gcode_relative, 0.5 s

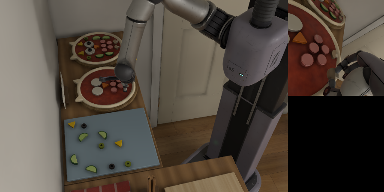R 330 -349 51, 1 0 -100, -77 -64 -1, 8, tips 14 25 90, 15 52 92, 5 38 53, -8 36 47. Base. Camera 929 390 987, -48 -50 -72, -73 68 1

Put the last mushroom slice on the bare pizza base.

G91 G1 X-14.7 Y-10.8 Z-24.0 A0.0 B0.0 C-5.6 S0.0
